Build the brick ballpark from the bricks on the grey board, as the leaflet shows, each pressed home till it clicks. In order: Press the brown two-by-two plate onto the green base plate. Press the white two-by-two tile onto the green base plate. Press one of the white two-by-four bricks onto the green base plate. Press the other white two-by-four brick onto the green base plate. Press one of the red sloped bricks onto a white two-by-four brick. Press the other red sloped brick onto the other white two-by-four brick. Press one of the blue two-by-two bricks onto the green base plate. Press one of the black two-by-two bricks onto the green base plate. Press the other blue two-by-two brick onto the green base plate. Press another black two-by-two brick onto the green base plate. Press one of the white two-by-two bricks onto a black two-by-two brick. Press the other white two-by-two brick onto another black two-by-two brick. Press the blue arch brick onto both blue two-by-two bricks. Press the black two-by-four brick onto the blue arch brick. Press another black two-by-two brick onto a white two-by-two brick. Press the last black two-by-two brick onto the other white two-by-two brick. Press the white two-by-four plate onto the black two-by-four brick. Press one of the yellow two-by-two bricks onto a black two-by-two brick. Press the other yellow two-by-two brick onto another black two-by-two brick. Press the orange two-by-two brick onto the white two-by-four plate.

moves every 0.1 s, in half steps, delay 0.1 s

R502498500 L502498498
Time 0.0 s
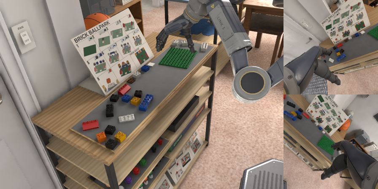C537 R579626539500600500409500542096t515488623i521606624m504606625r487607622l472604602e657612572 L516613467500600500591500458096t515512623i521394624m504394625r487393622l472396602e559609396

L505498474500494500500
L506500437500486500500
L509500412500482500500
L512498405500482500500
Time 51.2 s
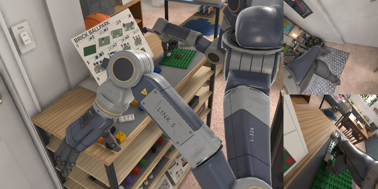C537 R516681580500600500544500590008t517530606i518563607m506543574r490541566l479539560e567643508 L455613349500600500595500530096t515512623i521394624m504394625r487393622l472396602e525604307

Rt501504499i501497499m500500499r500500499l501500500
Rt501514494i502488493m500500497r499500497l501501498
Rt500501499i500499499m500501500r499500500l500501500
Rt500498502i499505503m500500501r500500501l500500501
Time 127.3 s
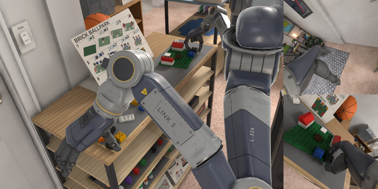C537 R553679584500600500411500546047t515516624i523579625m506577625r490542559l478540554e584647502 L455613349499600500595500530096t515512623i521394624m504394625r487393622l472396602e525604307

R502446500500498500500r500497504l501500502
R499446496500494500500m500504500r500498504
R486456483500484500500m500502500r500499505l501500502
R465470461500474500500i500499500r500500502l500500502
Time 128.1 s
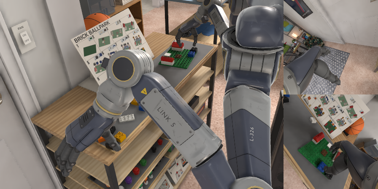C537 R540664571500600500402500519057t515511624i524583625m507583625r490540566l478539559e583646504 L455613349500600500595500530096t515512623i521394624m504394625r487393622l472396602e525604307

R428494424498462502500
R430496423498462502500
R430496423498464500500
R430496423500464500500
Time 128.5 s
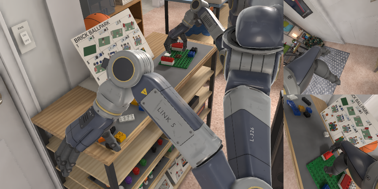C537 R524663554500600500400500490057t515511624i524583625m507583625r490540566l478539559e580647500 L455613349499600500595500530096t515512623i521394624m504394625r487393622l472396602e525604307

R430498423500464500500
R430500423498464500500
R430500425498464502500
R430500425500464502500e483494516
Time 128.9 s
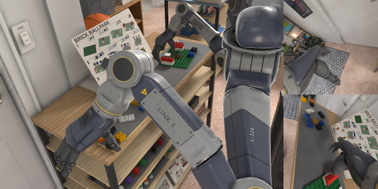C537 R508663537500600500407500464057t515511624i524583625m507583625r490540566l478539559e576647500 L455613349499600500595500530096t515512623i521394624m504394625r487393622l472396602e525604307

R430502425500464502500
R430502425498464500500
R430504423498464500500
R430504423500464502500
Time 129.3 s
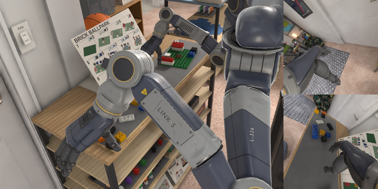C537 R492663520501600500421500439057t515511624i524583625m507583625r490540566l478539559e571646505 L455613349499600500595500530096t515512623i521394624m504394625r487393622l472396602e525604307

R432504423500464502500
R430506425500464502500
R431508427498466502500
R433510429498470502500
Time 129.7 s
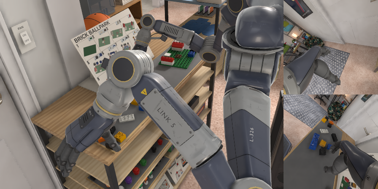C537 R476665503500600500440500420057t515511624i524583625m507583625r490540566l478539559e560641509 L455613349499600500595500530096t515512623i521394624m504394625r487393622l472396602e525604307

R438514434500478502500
R449518444500490502500
R464522459e472488496
R483524479e487496497
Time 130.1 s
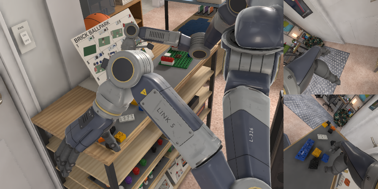C537 R463669490500600500452500412057t515511624i524583625m507583625r490540566l478539559e547636510 L455613349500600500595500530096t515512623i521394624m504394625r487393622l472396602e525604307

R496520493
R502510500498500500500
hold
hold
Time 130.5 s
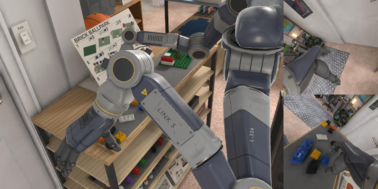C537 R461672488500600500451500413057t515511624i524583625m507583625r490540566l478539559e546636509 L455613349499600500595500530096t515512623i521394624m504394625r487393622l472396602e525604307

hold
hold
hold
R503498503
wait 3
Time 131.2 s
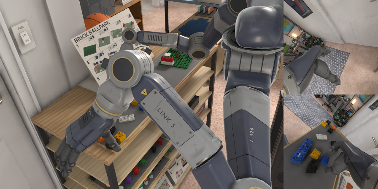C537 R461672488500600500451500413057t515511624i524583625m507583625r490540566l478539559e546636509 L455613349500600500595500530096t515512623i521394624m504394625r487393622l472396602e525604307

R502512500t500506500i500495500m500495500
R504524499502500500500
R504530499i500495500m500495500
R502530500t500504500i500495500m500495500
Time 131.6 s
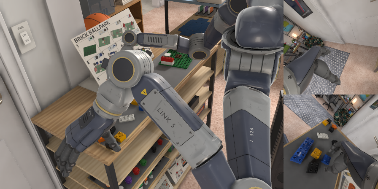C537 R461676488500600500451500413048t515516624i523578625m506579625r490540566l478539559e546636509 L455613349500600500595500530096t515512623i521394624m504394625r487393622l472396602e525604307

R502524500t500504500i500495500m500495500
R502516500i500495500m500495500
Rt500504500i500495500m500495500
Rt500504500i500495500m500495500
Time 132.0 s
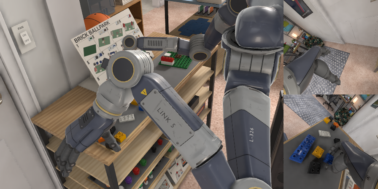C537 R461680488500600500451501413038t515520624i523572625m506573625r490540566l478539559e546637507 L455613349500600500595500530096t515512623i521394624m504394625r487393622l472396602e525604307

Rt500504500i500495500m500495500
R502500502t500504500i500495500m500495500
Rt500504500i500495500m500495500
Ri500498499m500498499
Rt501513497i499494498m500494497r500501498l501500498
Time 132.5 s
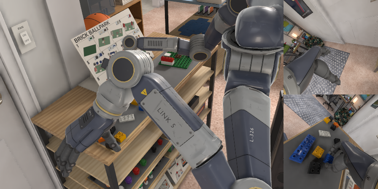C537 R461680488500600500451500413029t515523624i524567626m507567626r490540566l478539559e546637507 L455613348500600500595500530096t515512623i521394624m504394625r487393622l472396602e525604307

Rt502522494i499490497m499490496r500500497
Rt502524493i499489497m499489496r500500497l501500497
Rt502524493i498487497m499488496r500500497
R502494502r500500497l500500498
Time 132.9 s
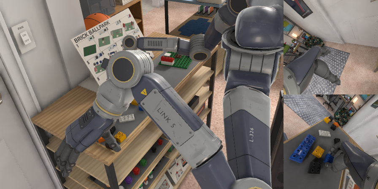C537 R461680488500600500451501413027t515525624i524566625m506566625r490540564l479540557e546637507 L455613349500600500595500530096t515512623i521394624m504394625r487393622l472396602e525604307

R502472502r500500497l500500498
R505446503500502502500i499488496r500500497l500500498
R517426511500514502500
R532422524500528500500r500501497l500501498
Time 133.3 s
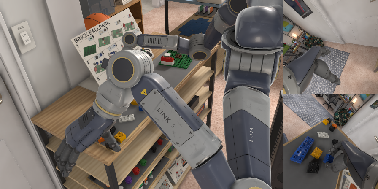C537 R461675488500600501451500413026t515524624i523566626m506566625r490540560l479540555e546637508 L455613349500600500595500530096t515512623i521394624m504394625r487393622l472396602e525604307

R548432541500534498500
R559446554500536500500
R567462561498536500500t502525492r500501498l500501498
R571470562498536498500e556520492
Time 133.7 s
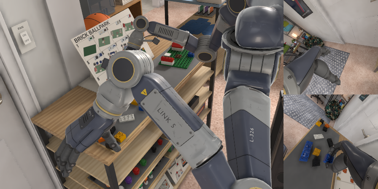C537 R470660496499600501432500427026t515524624i524565625m506566625r490541558l479541553e555640508 L455613348500600500595500530096t515512623i521394624m504394625r487393622l472396602e525604307

R574478564500536498500
R574484564502536498500r499502499
R572486564500536500500
R572490566500534500500
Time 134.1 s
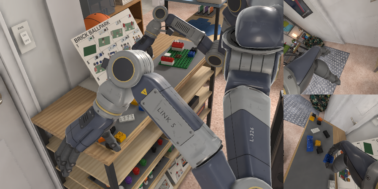C537 R486655510500600500414500449026t515525624i524566625m506566625r490542556l478541551e567645504 L455613349500600500595500530096t515512623i521394624m504394625r487393622l472396602e525604307

R574494565500534498500
R574498565500536498500
R574500565500536498500
R574504565500536500500
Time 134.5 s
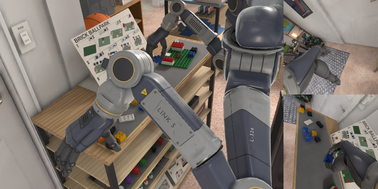C537 R501653524499600500404499474026t515525624i524566625m506566625r490543556l478542551e574648498 L455613349500600500595500530096t515512623i521394624m504394625r487393622l472396602e525604307

R574506565500536500500
R574510564502536498500
R572514564502534498500
R572518564500534500500
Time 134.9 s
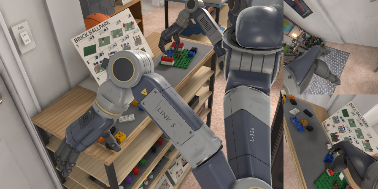C537 R517654538500600500400500501026t515525624i524566625m506566625r490543556l478542551e578650492 L455613349500600500595500530096t515512623i521394624m504394625r487393622l472396602e525604307

R571524562500536500500
R569532560500536500500
R562544556502536500500
R554554547502534498500
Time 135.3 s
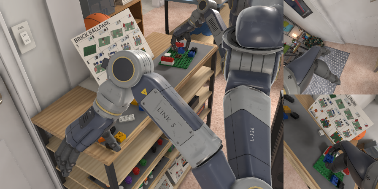C537 R533660552499600500404499528026t515525624i524566625m506566625r490543556l478542551e579651488 L455613349500600500595500530096t515512623i521394624m504394625r487393622l472396602e525604307

R536558531500522500500
R518556515500508500500
R507544505
R502530500
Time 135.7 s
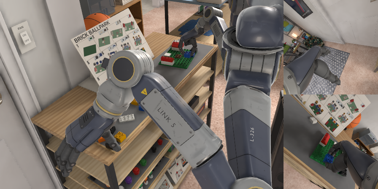C537 R540672559500600500410500544026t515525624i524566625m506566625r490543556l478542551e579652483 L455613349499600500595500530096t515512623i521394624m504394625r487393622l472396602e525604307

R502514500
R502504500
hold
hold
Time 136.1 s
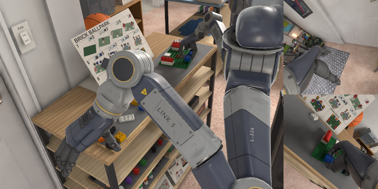C537 R541676559500600500410500544026t515525624i524566625m506566625r490543556l478542551e579652481 L455613349500600500595500530096t515512623i521394624m504394625r487393622l472396602e525604307

R500504500500502500500
R498506498
R500508498
R502506500
R502506502
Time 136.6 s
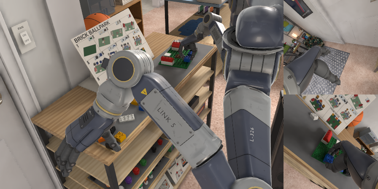C537 R540678559500600500410500544026t515525624i524566625m506566625r490543556l478542551e578652480 L455613349500600500595500530096t515512623i521394624m504394625r487393622l472396602e525604307

R502506502
R502506500
hold
hold
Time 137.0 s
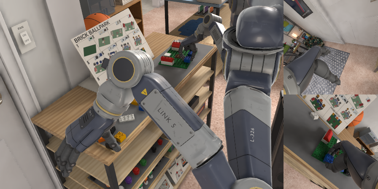C537 R540678559500600500410500544026t515525624i524566625m506566625r490543556l478542551e578652480 L455613348499600500595500530096t515512623i521394624m504394625r487393622l472396602e525604307

R502510500
R502514500
R502520500
R502526502
hold
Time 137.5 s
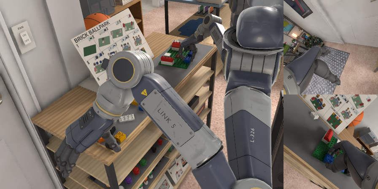C537 R540679559500600501410499544026t515525624i524565625m506566625r490543556l478542551e578652479 L455613348499600500595500530096t515512623i521394624m504394625r487393622l472396602e525604307

hold
hold
R502510500t502519495i499491498m500491497
R502502500t500506499i500497499m500497499
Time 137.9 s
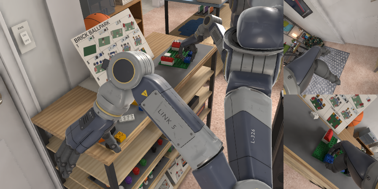C537 R540679559499600501410499544026t515524624i524565625m506565625r490543556l478542551e578652479 L455614348499600500595500531096t515512623i521394624m504394625r487393622l472396602e525604307

R502500500t500499500i500501500m500501500
Rt500498500i500502500m500502500
Rt500497500i500503500m500503500
Rt500496500i500504500m500504500
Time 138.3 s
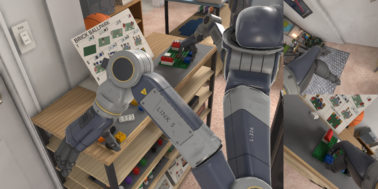C537 R540679559500600500410500544030t515522624i524567625m506567625r490543556l478542551e578652480 L455613349500600500595500530096t515512623i521394624m504394625r487393622l472396602e525604307

Rt500491500i500513500m500513500r500498504l500499504
Rt500494500i500513500m500511500r500499504l500499503
R502498502t500502500i500504500m500503500r500498507l501498506
R502476502i500496500m500497500l500500503
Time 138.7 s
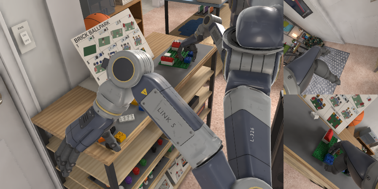C537 R540679559500600500410500544048t515515624i524578625m506578625r490541559l478541554e578652479 L455613349499600500595500530096t515512623i521394624m504394625r487393622l472396602e525604307

R500448500m500496500r500500504l500500503
R484432483500496500500i500497500m500498500r500500502l500500502
R465426463500492500500r500500502e507498515
R449436446500492500500m500499500
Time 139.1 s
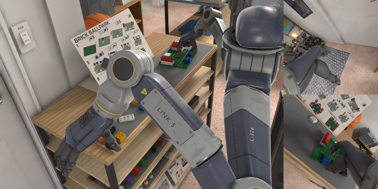C537 R539670558500600500410500543040t515520624i524574625m506575625r490541564l478540558e578652482 L455613349499600500595500530096t515512623i521394624m504394625r487393622l472396602e525604307

R439454436500492500500r500500501l501500501
R429468428498492500500r500500501
R426476426498492500500
R428484426500492502500l500499501
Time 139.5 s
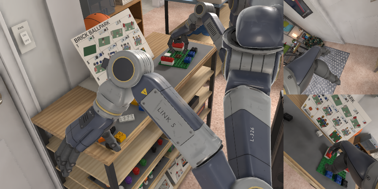C537 R525659544500600501407500538040t515520624i524574625m506574625r490540566l479540559e579652482 L455613349499600500595500531096t515512623i521394624m504394625r487393622l472396602e525604307

R428488426500492502500
R426492426498490500500
R426498426500490500500
R426504426500492502500
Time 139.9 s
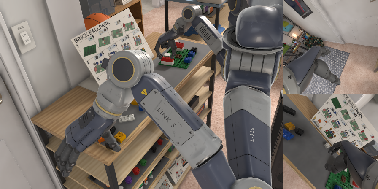C537 R509656528500600500405500531039t515520624i524574625m506574625r490540566l478539560e578652481 L455613348499600500595500530096t515512623i521394624m504394625r487393622l472396602e525604307

R426506426498492502500
R428512426500492500500
R429518428500492502500e484496530
R431526429498492502500e482496529
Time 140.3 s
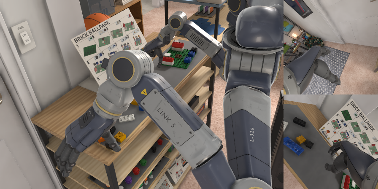C537 R492658511501600501403501526039t515520624i524574625m506574625r490540566l478539560e576651484 L455613349499600500595500530096t515512623i521394624m504394625r487393622l472396602e525604307

R434534435498492500500
R447542446500494502500
R463546463500498502500
R481544478
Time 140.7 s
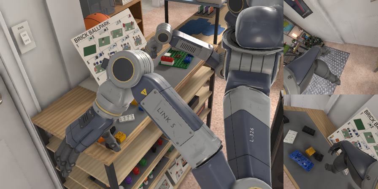C537 R477665497500600501402500520039t515520624i524574625m506574625r490540566l478539560e571651489 L455613349500600500595500530096t515512623i521394624m504394625r487393622l472396602e525604307

R494534493
R502520500
hold
hold
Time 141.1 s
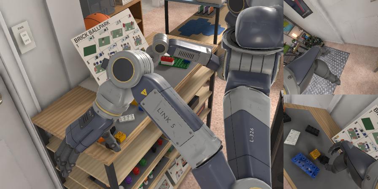C537 R474673494500600500402500520039t515520624i524574625m506574625r490540566l478539560e572651487 L455613348500600500595500530096t515512623i521394624m504394625r487393622l472396602e525604307

hold
R502508502
R504518501500498500500
R505522503
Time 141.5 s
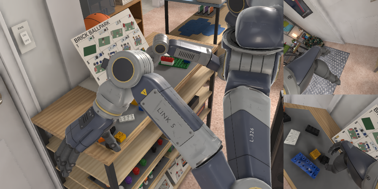C537 R474673494500600500402500520039t515520624i524574625m506574625r490540566l478539560e572651487 L455613348500600500595500530096t515512623i521394624m504394625r487393622l472396602e525604307

R504522501
R502520502
R502518502
R502512502
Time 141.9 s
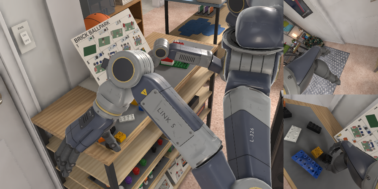C537 R475678494500600500402500519039t515520624i524574625m506574625r490540566l478539560e574652484 L455613348500600500595500530096t515512623i521394624m504394625r487393622l472396602e525604307

R502508502
hold
hold
hold
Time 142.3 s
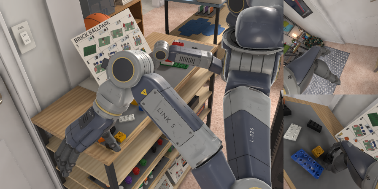C537 R475680494500600500402500519039t515520624i524574625m506574625r490540566l478539560e575652483 L455613348500600500595500530096t515512623i521394624m504394625r487393622l472396602e525604307

Rt500505500i500496500m500496500
hold
Ri500496500m500495500
Rt500504500i500496500m500495500
Rt500504500i500496500
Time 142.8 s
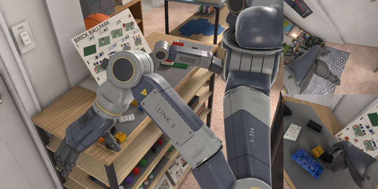C537 R475680494500600500402500519031t515524624i524570625m506569625r490540566l478539560e575652483 L455613348500600500595500530096t515512623i521394624m504394625r487393622l472396602e525604307

Rt500499500i500496500m500501500
Rt500508498i499497499m500496498r500500499l501501499
Rt501518495i499493498m500492497r500500497l501500497
Rt502526492i498490497m500488496l501500497
Rt503524492r500500497l501500497
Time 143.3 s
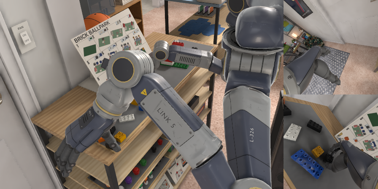C537 R475680494500600500402500519028t515525624i524568625m506568625r490540565l479539559e575652483 L455613348500600500595500530096t515512623i521394624m504394625r487393622l472396602e525604307

Ri499489497m499488496r500500497l501500497
Rt502523493
Ri499488497r500500497l500500498
hold
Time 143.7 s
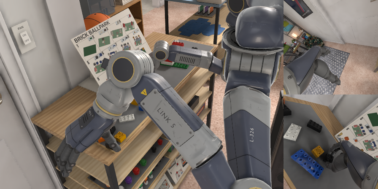C537 R475680494500600500402500519026t515527624i524568625m506568625r490540561l479539555e575652483 L455613348500600500595500530096t515512623i521394624m504394625r487393622l472396602e525604307

Rr500501497l500501498
hold
hold
R502472502r500501498l500501499
R505446505
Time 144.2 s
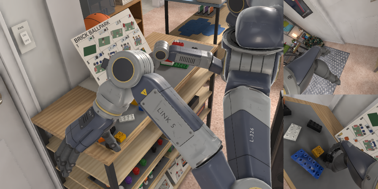C537 R475680494500600500402500519026t515526624i524568625m506567625r490541558l479540553e575652483 L455613348500600500595500530096t515512623i521394624m504394625r487393622l472396602e525604307

R523438520498504500500
R543446536498508500500r499501499l500501499
R563458554500510500500
R576470567500510500500
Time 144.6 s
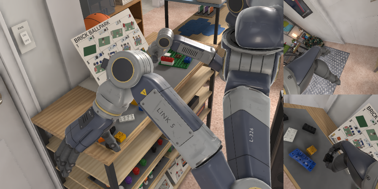C537 R481668500499600500403500523026t515526624i524568625m506567625r490542556l478541551e574652485 L455613349500600500595500530096t515512623i521394624m504394625r487393622l472396602e525604307

R582480572500510500500
R582486572500508498500
R582492572500508498500
R580494574500510500500
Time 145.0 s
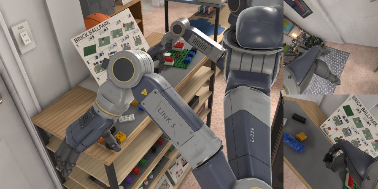C537 R498663515500600500405500530026t515526624i524568625m506567625r490542556l478542551e579652475 L455613348500600500595500531096t515512623i521394624m504394625r487393622l472396602e525604307

R580496574500510500500
R582498572500510498500
R584500572500510498500
R582504574500510500500
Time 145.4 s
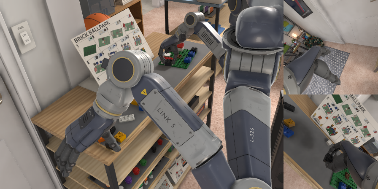C537 R516663531500600500407500537026t515526624i524568625m506567625r490542556l478542551e579652471 L455613349500600500595500530096t515512623i521394624m504394625r487393622l472396602e525604307

R577508569500508500500
R571510562500506498500
R556516551502504498500
R541524536
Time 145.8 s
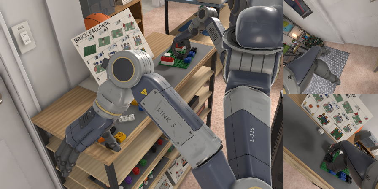C537 R532665545500600500409500542026t515526624i524568625m506567625r490542556l478542551e578652475 L455613349500600500595500530096t515512623i521394624m504394625r487393622l472396602e525604307

R522538518
R508548507
R502544500
R502530498
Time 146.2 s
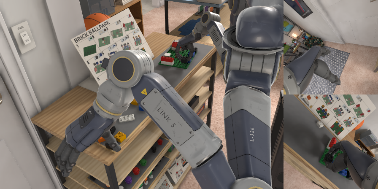C537 R535673549500600500410500543026t515526624i524568625m506567625r490542556l478542551e577652473 L455613349500600500595500530096t515512623i521394624m504394625r487393622l472396602e525604307

R502516500
hold
hold
hold
R500502500
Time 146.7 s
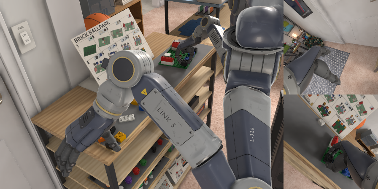C537 R535676549500600500410500543026t515526624i524568625m506567625r490542556l478542551e577652471 L455613349500600500595500530096t515512623i521394624m504394625r487393622l472396602e525604307

R500506498
R502506498
R502506500
R502506502500502500500
